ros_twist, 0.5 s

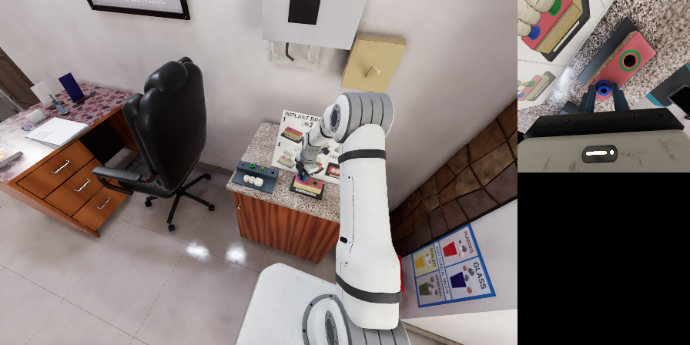R 609 189 78, 0 0 -100, -69 -73 0, 29. Base. Camera -5 177 815, 59 23 -77, 36 -93 0

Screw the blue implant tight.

twist: {linear: {x: 0.001, y: 0.000, z: 0.001}, angular: {x: 0.00, y: 0.00, z: 0.06}}
gripper: {position: 0.001}
cmd_vel: {linear: {x: 0.000, y: 0.000}, angular: {z: 0.000}}
